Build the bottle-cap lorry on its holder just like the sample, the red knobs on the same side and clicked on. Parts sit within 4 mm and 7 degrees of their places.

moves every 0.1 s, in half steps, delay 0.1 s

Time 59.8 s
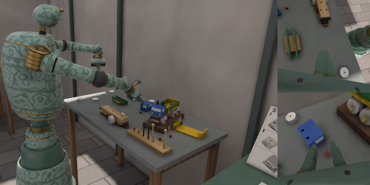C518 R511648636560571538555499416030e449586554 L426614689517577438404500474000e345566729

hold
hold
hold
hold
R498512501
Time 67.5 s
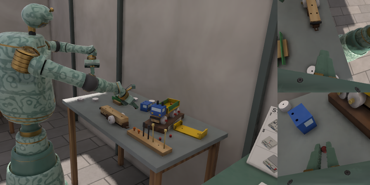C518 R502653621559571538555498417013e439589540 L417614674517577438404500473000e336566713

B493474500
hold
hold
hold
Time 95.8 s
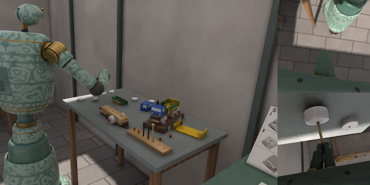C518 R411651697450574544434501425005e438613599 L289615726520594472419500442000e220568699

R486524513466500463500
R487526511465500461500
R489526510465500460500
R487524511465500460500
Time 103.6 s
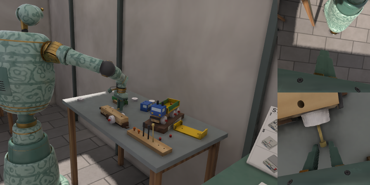C518 R472664637496600495438501578024e457577578 L289615726520594472419500442000e220568699

R504502503505500496500
R500500500
hold
hold
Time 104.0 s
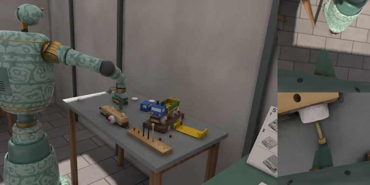C518 R474664638501600499438502578000e457576577 L289615726520594472419500442000e220568699

R499502498
R491502491
R481500485
R475500481
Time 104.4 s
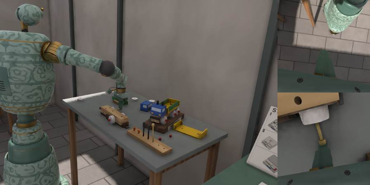C518 R473664637501600499438501578000e457576576 L289615726520594472419500442000e220568699

R474500479
R478500482
R481500485
R485502487
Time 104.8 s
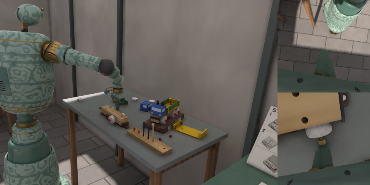C518 R468663634501600499438501578000e457574573 L289615726520594472419500442000e220568699

R488502490
R493500495
hold
hold
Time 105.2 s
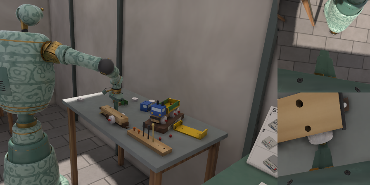C518 R466663632501600499438501578000e457572571 L289615726520594472419500442000e220568699

hold
R504488503
R507470505
R508440507
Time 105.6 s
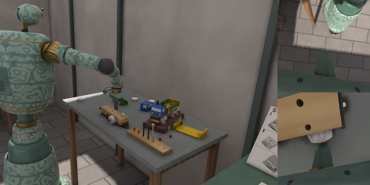C518 R467661633501600499438501579000e457572571 L289615726520594472419500442000e220568699

R507422510498494501500
R513440527495472504500
R518474545490450512510
R522498554486440512506
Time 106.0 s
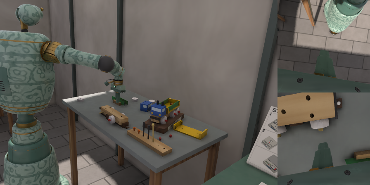C518 R469649637499600497429501570000e457569571 L289615726520594472419500442000e220568699

R521504552485436510511
R521504548484436508500
R520504546483436506507
R521504543483438502500
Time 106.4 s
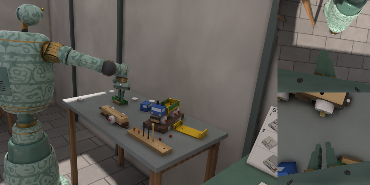C518 R473649647495599484405500532018e458578586 L289615726520594472419500442000e220568699

R523504542482436500507
R525504541481436498500
R526504543482436495507
R526504543483436493500
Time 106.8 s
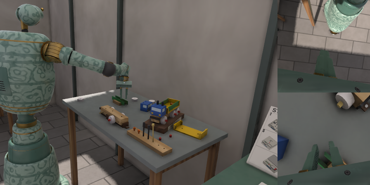C518 R478650656504595470401500486032e456583603 L289615726520594472419500442000e220568699

R526502543483436493507
R526502543484436490500
R527502547485436487507
R527504547487436486500
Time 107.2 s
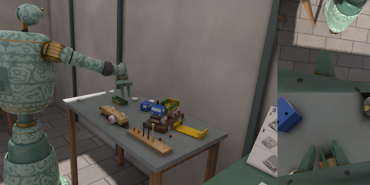C518 R484650666523591465417499444046e451586616 L289615726520594472419500442000e220568699

R528504548488436486508
R529502550490436485500
R528502553491436482508
R527502556495436480500
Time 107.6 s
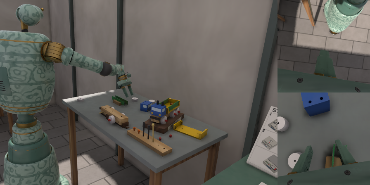C518 R489650676545585472450498413062e448587623 L289615726520594472419500442000e220568699

R527502556497436481504
R526502558497436481500
R527502560499436480500
R525502564502438481500
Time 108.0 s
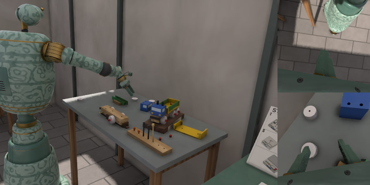C518 R495650688563577493493497400066e447588624 L289615726520594472419500442000e220568699

R523500560504444485500
R518500547505458488500
R513500531505472491500
R505502515504484494500
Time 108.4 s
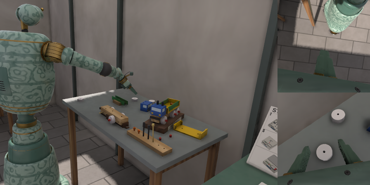C518 R499650699568571517527498404066e447588623 L289615726520594472419500442000e220568699

hold
R500502500
hold
hold
R500516500e496498506
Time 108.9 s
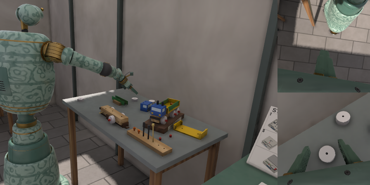C518 R499650700569570521531498405066e448588622 L289615726520594472419500442000e220568699

R500530500
R500540500
R499546498
R499540498
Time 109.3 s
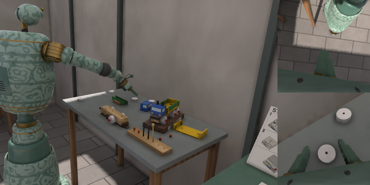C518 R499655700568570521531498405066e446589624 L289615726520594472419500442000e220568699

R497532499
R497526499501500502500
R499522498
R500514500
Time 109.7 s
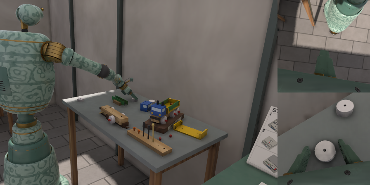C518 R499662700568570521531498405066e443592627 L289615726520594472419500442000e220568699

hold
hold
hold
R499500498500500500460
R499500498500500500460
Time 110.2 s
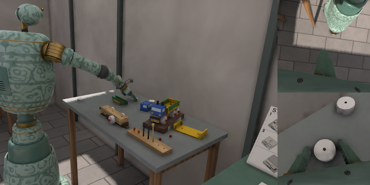C518 R499664701568570521531498405066e442593628 L289615726520594472419500442000e220568699

R499502498500500500460
R500502500500500500490
R500502500500500500490
R500500500500500500490
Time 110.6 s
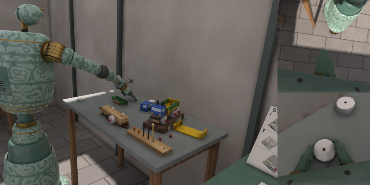C518 R499664700568570521531498405049e442593627 L289615726520594472419500442000e220568699

hold
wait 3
R500484500
R500466500
R499452498
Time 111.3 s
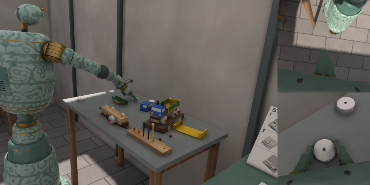C518 R499663701568570521531498405049e443593627 L289615726520594472419500442000e220568699

R499446498
R502430499
R502412499
R500392500
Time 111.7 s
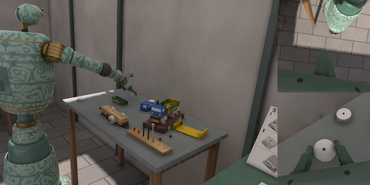C518 R499651700568570521531498405049e447588623 L289615726520594472419500442000e220568699

R500382500
R500384500e522450489
R500396500
R500420500
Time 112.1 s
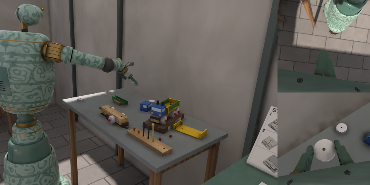C518 R499628701568570521531499405049e453578618 L289615726520594472419500442000e220568699

R502446499
R500474500
hold
hold
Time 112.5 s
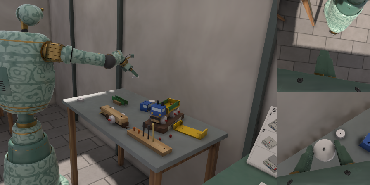C518 R499615701568570521531499405049e454574618 L289615726520594472419500442000e220568699

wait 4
R499502498
hold
hold
hold
B500500498
B500500491
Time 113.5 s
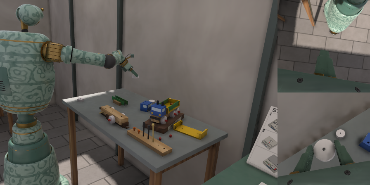C518 R499616701568570521531498405049e454574618 L289615726520594472419500442000e220568699

B500500480
B500501469
B501501459
B501500449
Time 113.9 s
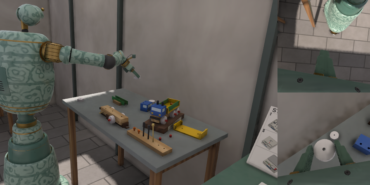C518 R504616691569570517526498403049e455574611 L295615728519594471416500446000e225568704

B500500440
B500501433
B501501427
B501501422
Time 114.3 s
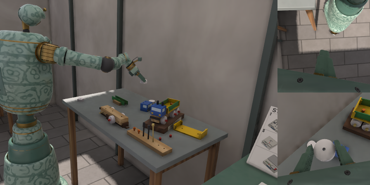C518 R516616660571570506509498400049e454574589 L317615730514594469408500461000e243568719

B501501419
B501501417
B501500417
B500500418
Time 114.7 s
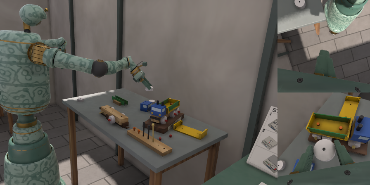C518 R524616614570570489486498401049e447574559 L346615729506594466401500483000e272568735

B500501421
B501501425
B501501431
B501501438
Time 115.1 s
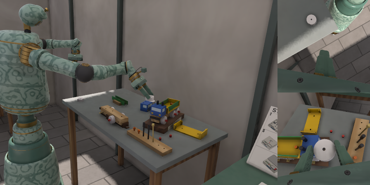C518 R521615568566570474464499407049e434574532 L374615720498594466400500506000e303568743

B500500447
R498500501 B500500456
B500500466
B500501476
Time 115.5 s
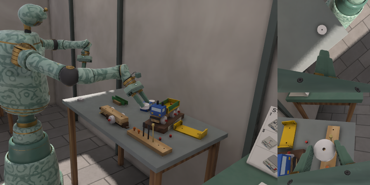C518 R512616537561570463450499414049e421574515 L392615710493594467402500522000e326568744

B500500488
hold
hold
R496502502500502500500 L501502497
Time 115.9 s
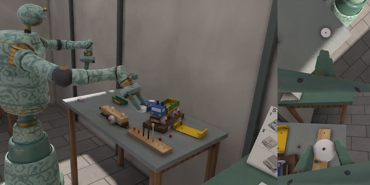C518 R509616529559570461446499416049e417574511 L396615707491594467403500526000e332568744

R482508513503508505500 L512506488500496500500
R465518528508516512500 L526512472500492500500
R446528544516528519500 L543522452498486501500
R429534559523540524500 L559528435498480501500
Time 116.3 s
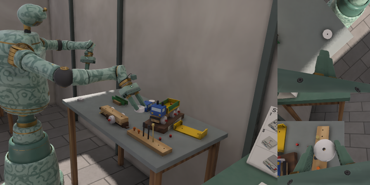C518 R506617531555573459441499419049e417574512 L399616705492594467403500524000e335569743

R420538568527548527500 L572532424497474499500
R419538571531550527500 L577534417497470499500
R421536570535552525500 L578536415497466499500
R423534569538552524500 L580536414497466499500
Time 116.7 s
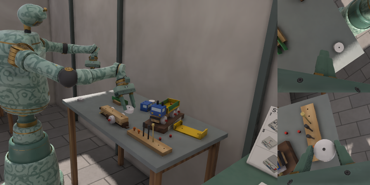C518 R491624545529588461419500441049e420576519 L413623690497593464400499507000e349575738

R425534570539550521500 L581536416496466497500
R428534571541550515500 L581536416496464497500
R428532571541552511500 L581534416496464497500
R430530570544552507500 L581534416496464497500
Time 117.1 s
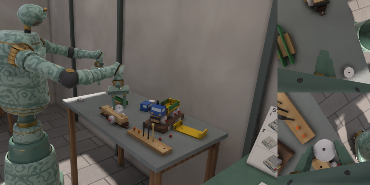C518 R475632559506598481404501473049e420578520 L430630673506593463402499482000e364581728

R432530571545550505500 L579536416496466497500
R437528571545550500500 L579536416496466497500
R440528572543552497500 L582536417498466496500
R440528572543552492500 L580534418498468496500
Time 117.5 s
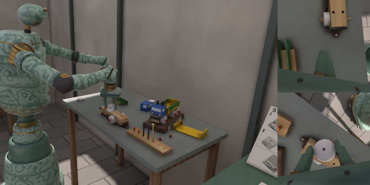C518 R462638574503599510401502510049e415584513 L447637656515592463409499459000e377586713

R440528572543550488500 L574532424498472496500
R441526571540550482500 L565528432498476496500
R440526572539550479500 L548522452498482496500
R438526573538550477500 L532514469501488497500
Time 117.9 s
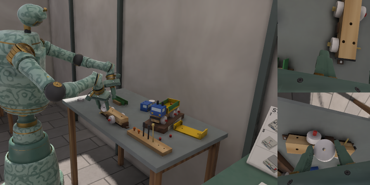C518 R450644588519592534411502545049e406592506 L463644640523591466419499442000e388589694

R438524573535546476500 L515508486501494497500
R441522567528542475500 L506502495
R452518552521532479500
R467512536515522486500
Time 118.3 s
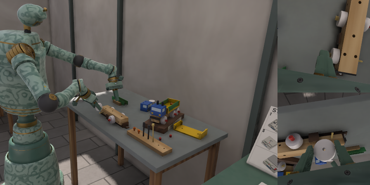C518 R437649603546578543430502572049e397608509 L467646636526591467422500438000e390589688

R482506518507512492500
hold
hold
hold
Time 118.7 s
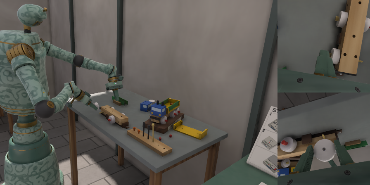C518 R433650608556571542438502579049e391615513 L467646636526591467422500438000e390589688

hold
hold
R499500498
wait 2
R500502500
hold
R500504500 L498504501
R500518500501500502500 L498516501
R500536500499500503500e500500500 L497530499
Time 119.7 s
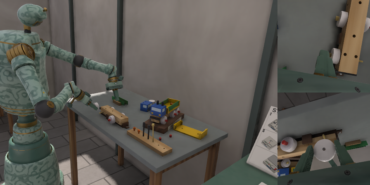C518 R433650607556571542438502579049e391615513 L467646636526591467422500438000e390589688

R500548500 L498548496
R501552502499498503500 L498560496
R502546504 L496558495
R504534505 L494546496
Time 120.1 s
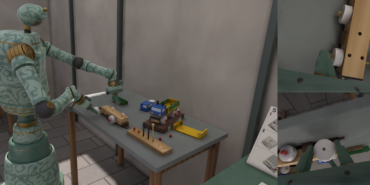C518 R433659607555572542438501578049e390616514 L467655636526591467422500438000e389593685

R501518502 L494534496
L494526496
L495516498
hold
